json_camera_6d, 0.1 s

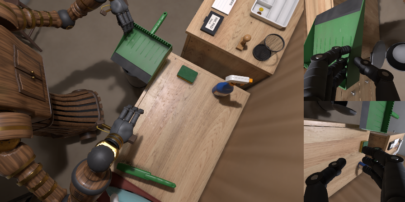R -67 59 721, 36 -48 80, 18 -81 -56, 32, tips 0 -26 145, 23 24 147, 0 24 147, -23 24 146. L -128 -361 928, 29 77 57, -57 -34 75, 0, tips 0 8 143, 23 -15 146, 0 -8 146, -23 -2 145. Camera 1740, -1 -20 -98
{"right": {"position": [-0.067, 0.059, 0.721], "rotation": [-0.917, -0.341, 0.205, 0.176, -0.810, -0.559], "gripper": 0.032, "thumb": [0.000, -0.026, 0.145], "index": [0.023, 0.024, 0.147], "middle": [0.000, 0.024, 0.147], "ring": [-0.023, 0.024, 0.146]}, "left": {"position": [-0.128, -0.361, 0.928], "rotation": [-0.770, 0.542, -0.336, -0.566, -0.338, 0.752], "gripper": 0.000, "thumb": [0.000, 0.008, 0.143], "index": [0.023, -0.015, 0.146], "middle": [0.000, -0.008, 0.146], "ring": [-0.023, -0.002, 0.145]}}

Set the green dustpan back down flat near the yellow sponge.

{"right": {"position": [-0.067, 0.059, 0.721], "rotation": [-0.917, -0.341, 0.205, 0.176, -0.810, -0.559], "gripper": 0.032, "thumb": [0.000, -0.026, 0.145], "index": [0.023, 0.024, 0.146], "middle": [0.000, 0.025, 0.146], "ring": [-0.023, 0.024, 0.146]}, "left": {"position": [-0.102, -0.324, 0.907], "rotation": [-0.800, 0.529, -0.285, -0.503, -0.330, 0.799], "gripper": 0.000, "thumb": [0.000, -0.009, 0.135], "index": [0.023, -0.003, 0.141], "middle": [0.000, 0.012, 0.134], "ring": [-0.023, 0.016, 0.134]}}
